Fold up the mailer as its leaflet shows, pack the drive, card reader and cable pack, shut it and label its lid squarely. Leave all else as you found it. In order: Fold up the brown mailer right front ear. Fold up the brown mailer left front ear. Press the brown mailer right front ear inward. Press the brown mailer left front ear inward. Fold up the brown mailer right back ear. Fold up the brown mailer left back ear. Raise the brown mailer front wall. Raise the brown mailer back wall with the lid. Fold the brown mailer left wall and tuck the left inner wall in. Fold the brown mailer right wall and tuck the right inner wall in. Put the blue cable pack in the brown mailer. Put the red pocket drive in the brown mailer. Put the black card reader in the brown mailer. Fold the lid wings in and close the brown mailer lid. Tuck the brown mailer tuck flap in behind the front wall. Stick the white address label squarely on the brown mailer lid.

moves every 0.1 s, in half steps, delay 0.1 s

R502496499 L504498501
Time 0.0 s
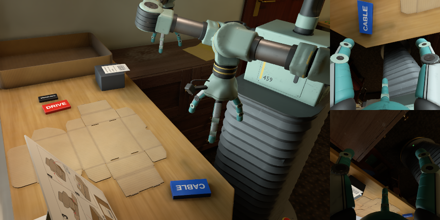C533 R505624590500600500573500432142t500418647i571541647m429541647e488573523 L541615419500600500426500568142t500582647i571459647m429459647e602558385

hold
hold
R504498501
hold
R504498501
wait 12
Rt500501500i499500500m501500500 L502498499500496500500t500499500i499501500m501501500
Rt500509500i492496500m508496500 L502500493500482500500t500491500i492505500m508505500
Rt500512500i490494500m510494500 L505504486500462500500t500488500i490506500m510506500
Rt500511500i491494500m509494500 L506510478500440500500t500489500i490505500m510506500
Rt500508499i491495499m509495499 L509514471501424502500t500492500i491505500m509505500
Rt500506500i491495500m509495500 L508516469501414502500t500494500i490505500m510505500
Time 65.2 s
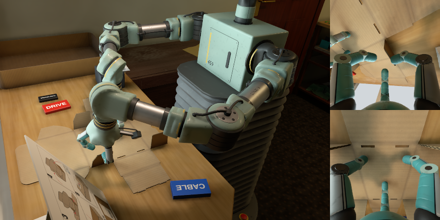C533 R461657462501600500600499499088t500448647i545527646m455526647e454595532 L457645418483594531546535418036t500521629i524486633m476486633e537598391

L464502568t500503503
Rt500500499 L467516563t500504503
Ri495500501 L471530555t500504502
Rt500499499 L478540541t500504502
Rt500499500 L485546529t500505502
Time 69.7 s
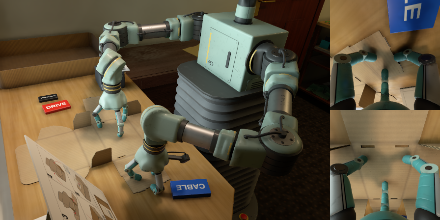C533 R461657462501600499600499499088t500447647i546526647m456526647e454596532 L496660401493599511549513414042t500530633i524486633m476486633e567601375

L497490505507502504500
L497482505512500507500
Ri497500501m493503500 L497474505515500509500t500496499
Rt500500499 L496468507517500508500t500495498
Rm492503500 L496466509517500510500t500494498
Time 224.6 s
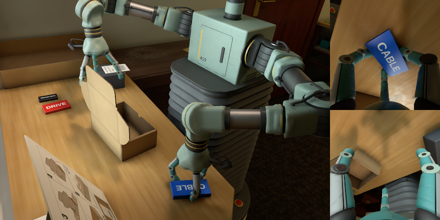C533 R443624495510599491562501578142t500418647i571541646m429541646e440572570 L526657396500600500514500401064t500545647i531480646m468479646e594583388

L502496501t500482497i492513497m509513497
L502490501t500485497i494512497m507512497
L502480501t500487498i497510499m503510499
L501462502t500489498i500508499m500508499
L501444502t500490499i501506500m499506500
L501426502t500491499i501505500m499505500
L501418502m499506500
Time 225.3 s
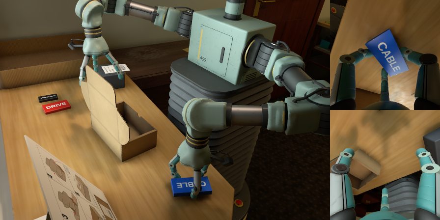C533 R443624495510599491562501579142t500418647i571541646m429541646e440572570 L526652396500600500514500401065t500546647i532480646m468480646e595580389

L501436504t500489498i500506499
Li500507499m500507499
hold
L501492502
hold
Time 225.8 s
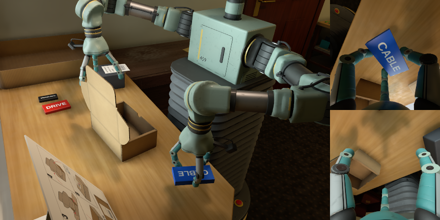C533 R443624495510599491562501578142t500418647i571541646m429541646e440572570 L526643397500600500514500401065t500546647i532480646m468480646e596576389

hold
L496466507498514501500t500488498i500507499m500508499
L487438520498528501500
L458426551500544500500
L431432585500552500500m501507499
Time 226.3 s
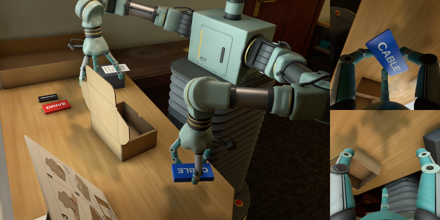C533 R443624495510599491562501579142t500418647i571541646m429541646e440572570 L525637398500600500506500400065t500546647i532480646m468480646e594572390

L407448610500558500500
L396460623500560500500
L393474628500560500500
L392484630500560500500e356478549
L392494630500558500500e356482559
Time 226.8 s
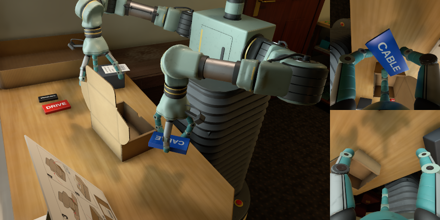C533 R443624495510599491562501578142t500418647i571541646m429541646e440572570 L506628419500600500467500406065t500546647i532480646m468480646e569565396

L390500631501558502500
L389502629502558501500
L391504626502558501500
L402504615501554502500
L419504598501544502500
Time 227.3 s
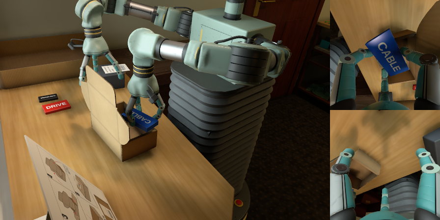C533 R443624495510599491562501579142t500418647i571541646m429541646e440572570 L483629444501600500433500426065t500546647i532480646m468480646e542563411

L447502566501530502500
hold
L493498512
hold
hold
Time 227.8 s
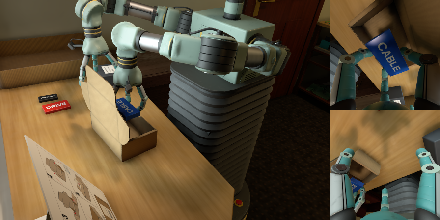C533 R443624495510599491562501579142t500418647i571541646m429541646e440572570 L474630455500600500421500438065t500546647i532480646m468480646e534564417

hold
L500518500
L499542498
L499572496
L499588496
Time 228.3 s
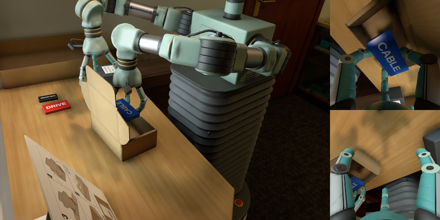C533 R443624495510599490562501578142t500418647i571541646m429541646e440572571 L474633455500600500421500438065t500546647i532480646m468480646e533567417

L497588495
L497580497
L499570498
L502562499
L502552499
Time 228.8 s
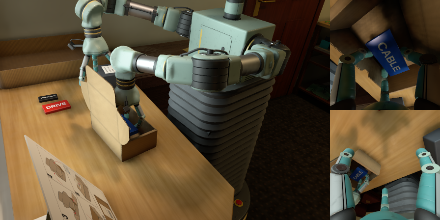C533 R443624495510599491562501579142t500418647i571541646m429541646e440572571 L473650454500600500421500438065t500546647i532480646m468480646e531578416

L502542499
L504526499
hold
hold
hold
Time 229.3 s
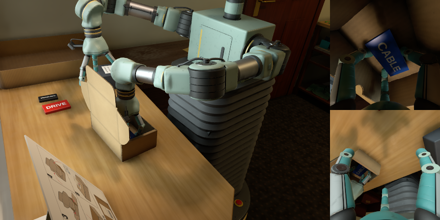C533 R443624495510599490562501578142t500418647i571541646m429541646e440572571 L473657454500600500421500438065t500546647i532480646m468480646e531581416

Lt500494499i500504500m500504500
Lt500499500i500500501m500500501
Lt500501500i501499500m499499500
Lt500502500i503499500m497499500
Lt500503500i504498500m496498500
Lt500508500i513494500m488494500
L502500501t500508500i516493500m485493500
Lt500504500i517493500m484493500
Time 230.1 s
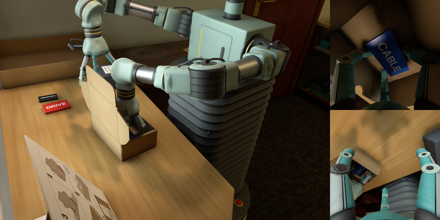C533 R443624495510599491562501578142t500418647i571541646m429541646e440572570 L473657454500600500421500438082t500555647i539476646m460476646e531581416

Lt500498500i513494500m487495500
Li509496500
hold
Li503499500m498499500
Li500500501m500500501
Li499501501m501501500
L504494499i498502501m503501500
L504484499i497502501m504501500
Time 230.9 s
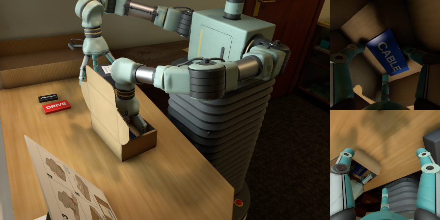C533 R443624495510599490562501579142t500418647i571541646m429541646e440572570 L473657454500600500421500438097t500553647i551471646m450472646e530581416

L504452501i496502501m504502501
L507406502i496502500m504502500
L509370504i496501500
L510350506
L510368506
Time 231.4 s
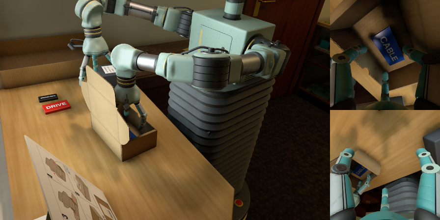C533 R443624495510599491562501578142t500418647i571541646m429541646e440572571 L474640454500600500421500438089t500553647i546474647m455474646e533570417

L507412504
hold
hold
hold
hold
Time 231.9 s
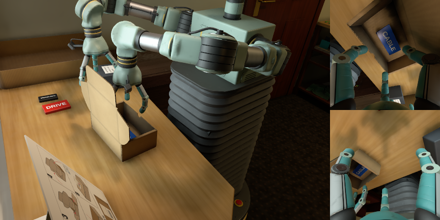C533 R443624495510599491562501578142t500418647i571541646m429541646e440572570 L474629455500600500421500438089t500553647i545474647m455474646e534563418

hold
hold
L504498499
hold
L503498497
hold
L504498499
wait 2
L527494476501502502500
L551492451503504503500
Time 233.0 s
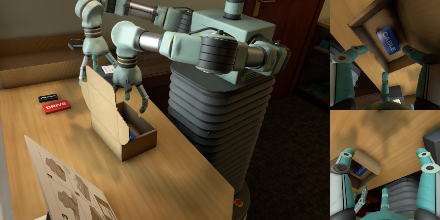C533 R443624495510599490562501578142t500418647i571541646m429541646e440572571 L475629454500600500421500439089t500553647i545474647m455474646e535563417

L578486421505504505500
L598484403508506506500
L608482393510506506500
L613482389510508508500
L613482387508508508500
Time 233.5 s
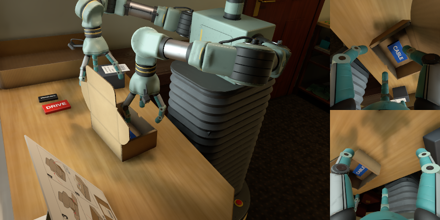C533 R443624495510599491562501579142t500418647i571541646m429541646e440572571 L492626436496600505419500442089t500553647i545474647m455474646e558563401

L613484389508508506500
L604484400508506506500
L587488417507506504500
L558490445
L532494471
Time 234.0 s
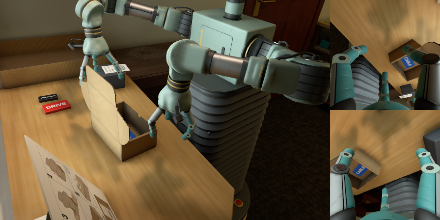C533 R443623495510599491562501578142t500418647i571541646m429541646e440572571 L511624417491599511416499445089t500553647i545474647m455474646e584566392

hold
hold
hold
hold
R482504501501482502500t500504500i496498500m504498500
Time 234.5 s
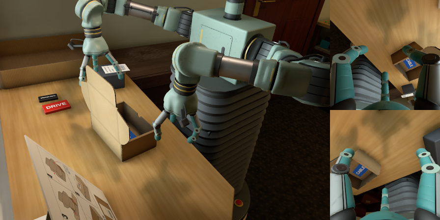C533 R443624495510599491562501579142t500418647i571541646m429541646e440572570 L512624416492599511416499446089t500553647i545474647m455474646e586566392

R458514499501464504500t500512500i489494500m511494500
R429524498500442506500
R410530497500430508500t500510500i490495500m510494500
R400534498501420510500t500506500i492495500m504498500
R398534496501416512500t500506500i496498500m504497500
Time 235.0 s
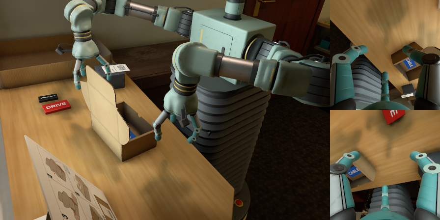C533 R430628494509599494530503595118t500432647i558534647m442534647e440572566 L512624416492599511416499446089t500553647i545474647m455474646e586566392

R396536497501414512500t500505499i496498500m504498500
R396536497501414512500t500503501i489494501m513492501
R394536497501414512500t500498500i498499500m502499500
R398534496501414512500t500500501i497498500m503498500
R406530498501422510500t500501499i504502499m496502499
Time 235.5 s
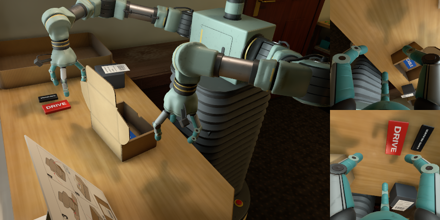C533 R407637493503600499467502594106t500436648i551530647m449530647e440573556 L512624416492599511416499446089t500553647i545474647m455474646e586566392

R421526498501434510500
R449516501500454506500
R473508501
Rm499501500
hold
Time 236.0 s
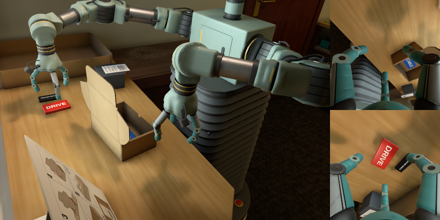C533 R398640493500600500444500583108t500438647i553531646m446531646e440576550 L512624416492599511416499446089t500553647i545474647m455474646e586566392

R502498501501500502500
hold
hold
R496534507
R490568511
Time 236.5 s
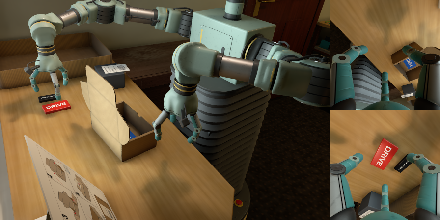C533 R398641492500600500444500583108t500438647i554531646m446531646e440576549 L512624416492599511416499446089t500553647i545474647m455474646e586566392

R491584513
R494576508
R499560504
R503546503
R504528501
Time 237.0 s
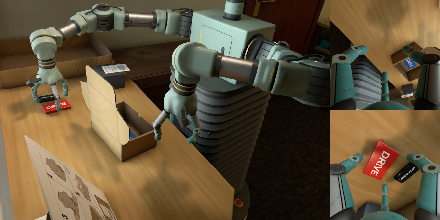C533 R396655494500600500444500583108t500438647i554531646m446531646e440585549 L512624416492599511416499446089t500553647i545474647m455474646e586566392

hold
hold
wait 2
Rt500505500i496498500m504498500
Rt500513500i489494500m511494500
Ri489494500
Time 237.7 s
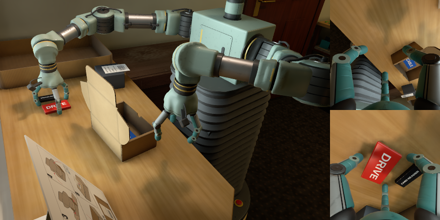C533 R396657494500600500444500583104t500440647i552530646m448530646e439586549 L512624416492599511416499446089t500553647i545474647m455474646e586566392

Ri489494500m511494500
Rt500504500i495497500m504497500
Rt500503500i496497500m504497500
Rt500505500i496498500m504497500
Rt500501500i499499500m501499500
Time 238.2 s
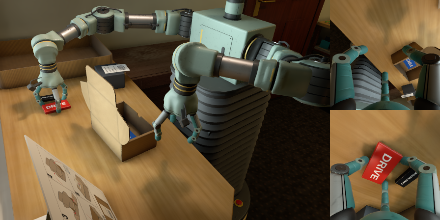C533 R396657494500600500444500583079t500451647i540523646m459523647e439586549 L512624416492599511416499446089t500553647i545474647m455474646e586566392

Rt500505499i493496499m507496499
Rt500510498i487492497m513492497
Rt500514498i483489496m517490496
R504498501t500514498i487490497m513491497
Rt500519497i490489498m510489498
R504496499t500514498i498491499m501491499
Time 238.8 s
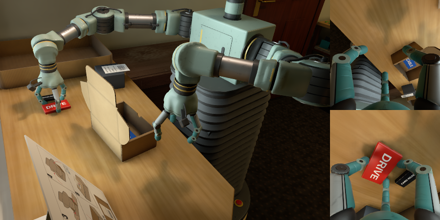C533 R396657494500600500444500583064t500452646i529521645m471521645e439586549 L512624416492599511416499446089t500553647i545474647m455474646e586566392

R504496499t500511499i502492500m497492500
Rt500509499i504494500m495494500
Rt500508500i505495501m495496501
R504498501t500507500i505497501m495497501
Rt500506500i505497501m495498501
Rt500507499m496497500
Ri503495500m497495500
Rt500510498i501493499m499493499
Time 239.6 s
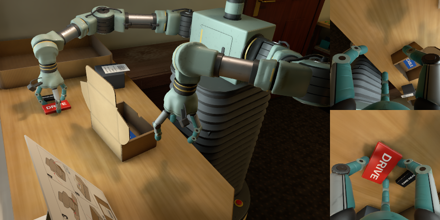C533 R397657493500600500444500583068t500452647i532521646m467521646e440586549 L512624416492599511416499446089t500553647i545474647m455474646e586566392

R502496501i501492499m500492499
R502490501
R502480501t500511499
R502462501t500512499i500492500m500492500
R503444503i500491499m501491499
R503424503t500513498
R503418503i500492499
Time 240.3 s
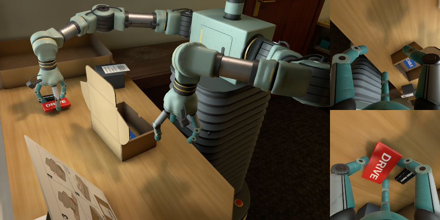C533 R396652493500600500444500583068t500451647i532520646m467520646e440582549 L512624416492599511416499446089t500553647i545474647m455474646e586566392

R502434501i500493499m500493499
hold
hold
R502492501t500512499
hold
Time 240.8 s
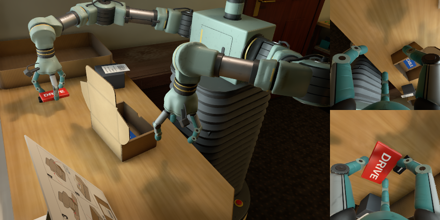C533 R396643493500600500444500583068t500451646i532520646m467520646e440577549 L512624416492599511416499446089t500553647i545474647m455474646e586566392

hold
R511466501500514500500
R525440502500530500500t500514498i499492499m501492499
R563432502500546500500m501491499
R602442504500556500500
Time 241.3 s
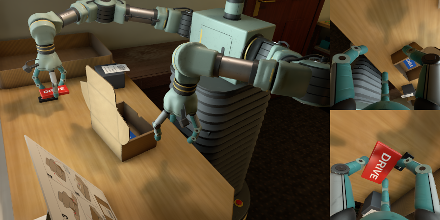C533 R400636493500600500455500589068t500451647i532520646m467520646e441573551 L512624416492599511416499446089t500553647i545474647m455474646e586566392

R633458504500562500500
R650468505500564500500i500492499m501492499
R657474506499564498500
R659478505499564498500
R659480497499566498500t500513498i500493499m500493499
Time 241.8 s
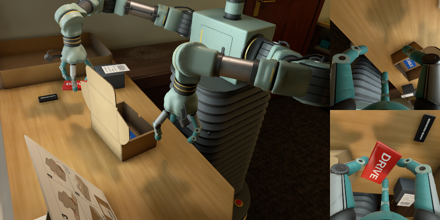C533 R427630494499600500496500600068t500451647i532520646m467520646e440569563 L512624416492599511416499446089t500553647i545474647m455474646e586566392

R656482487500566500500
R641488456500566500500
R624494421499566498500
R608500393499566498500
R598504379499566498500
